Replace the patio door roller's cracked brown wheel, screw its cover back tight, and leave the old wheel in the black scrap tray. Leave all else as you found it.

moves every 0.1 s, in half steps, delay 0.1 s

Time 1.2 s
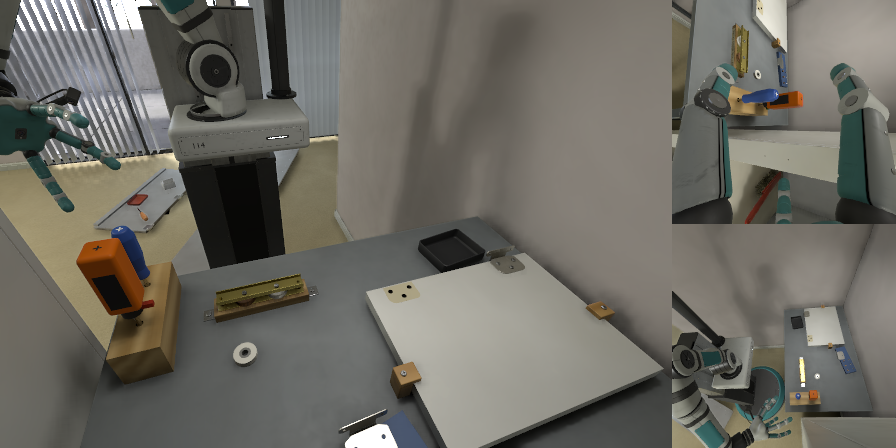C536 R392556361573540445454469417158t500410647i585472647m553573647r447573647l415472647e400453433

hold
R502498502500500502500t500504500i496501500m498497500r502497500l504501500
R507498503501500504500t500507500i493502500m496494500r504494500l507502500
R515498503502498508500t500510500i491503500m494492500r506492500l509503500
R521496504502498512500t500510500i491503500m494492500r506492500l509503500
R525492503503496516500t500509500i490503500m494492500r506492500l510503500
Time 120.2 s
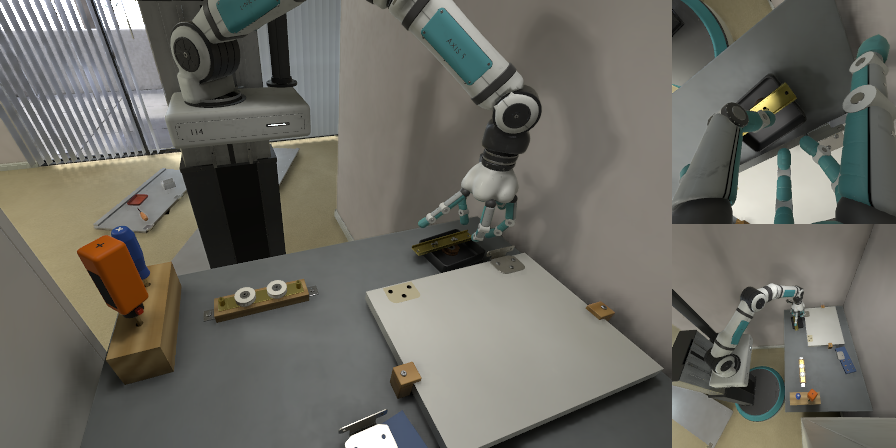C536 R579601387500600500538500408043t500469647i608465633m517523646r483523646l387464630e499485421

R498508502t500502499i505498496m500500501r499501500
R496510503t500501500i504499496m501500500r499501500l497499497
R496510503m501501501l498499498
R498506500
Rl496499496
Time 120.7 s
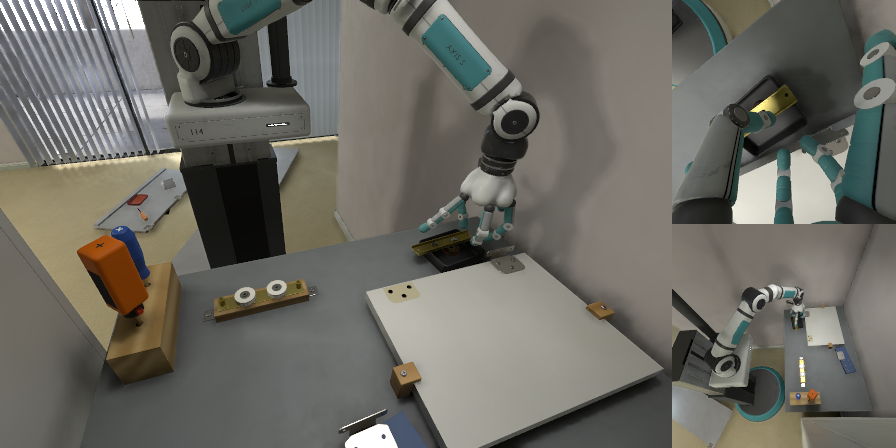C536 R579604387500600500538500408042t500471647i612464630m517523647r483523646l390464632e499486421

Rl496499496
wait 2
Rl497499498
hold
Rl497499497
hold
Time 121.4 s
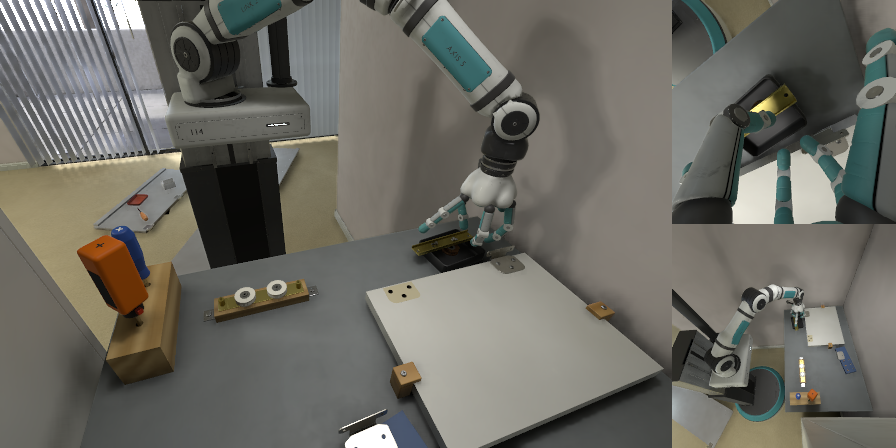C536 R579604387500600500538500408042t500471647i612464629m517524647r483523646l389464630e499487421

Rl499500499
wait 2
R496504501
R496512501
R498520502
R498522502
R498520502
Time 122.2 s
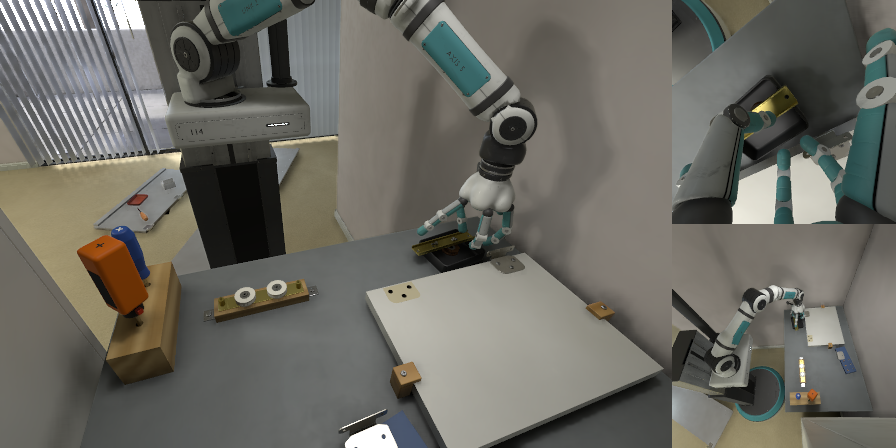C536 R579607387500600500538500408042t500471647i612464629m517524647r483523646l387463629e500488421

R496514501
R496508501
R494502499
R494500499
R492498502
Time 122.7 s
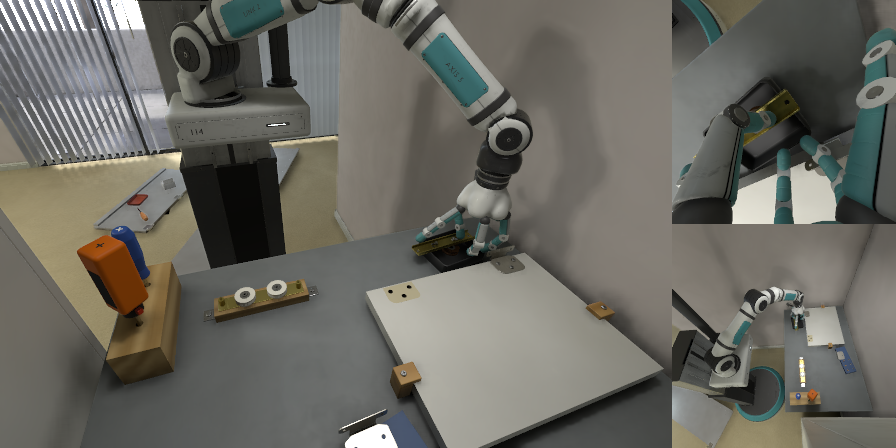C536 R579611387500600500538500408042t500471647i612464629m517524647r483523646l387463629e501490420

R492498502
R494498501
R494498501
R493498503
R494494503
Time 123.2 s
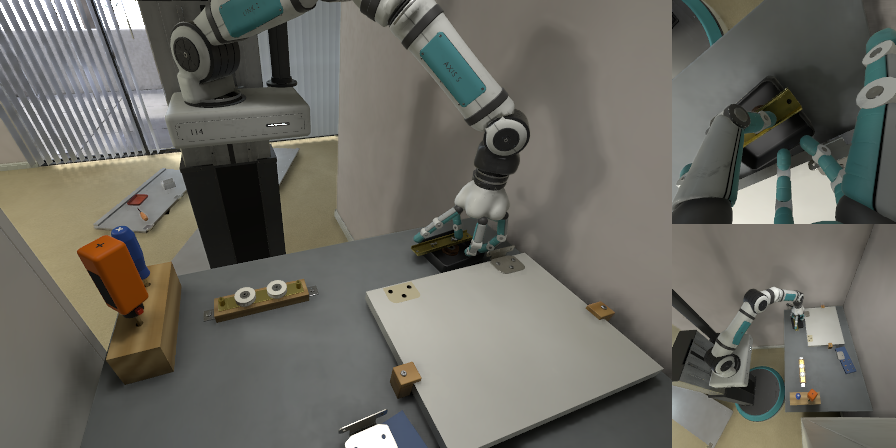C536 R578611387500600500538500408042t500471647i612464629m517524647r483523646l387463629e501490420

R498490502
R498484500
R492476500
R476478494
R463490487
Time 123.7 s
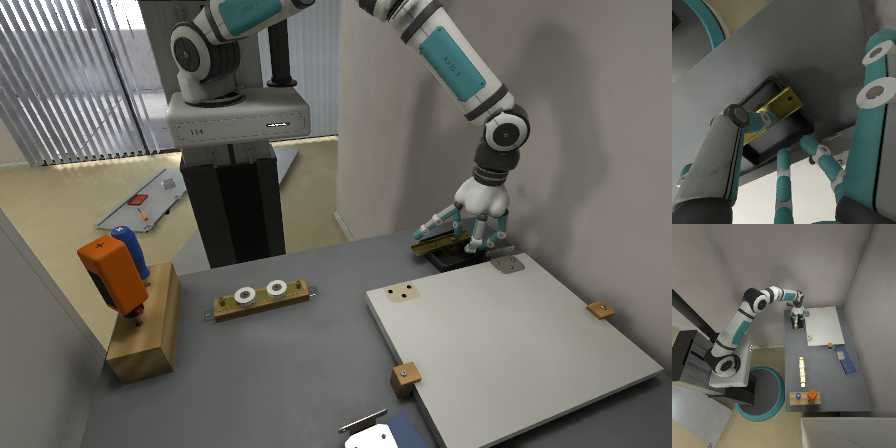C536 R577608387500600500538500408042t500471647i612464629m517524647r483523646l387463629e500487421

R462498485
R469498490
R483498495
hold
R496498501
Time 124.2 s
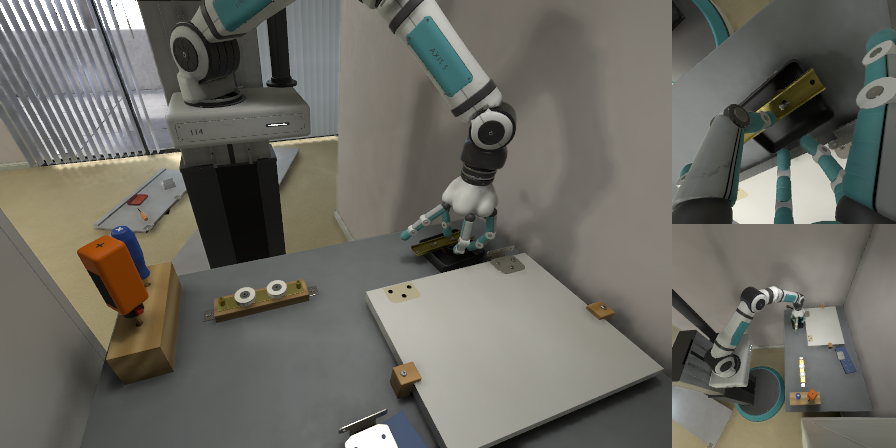C536 R570607384500600500538500408042t500471647i612464629m517524647r483523646l387463629e496482419

hold
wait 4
R492498500
R483498495
R470498492
R461500487
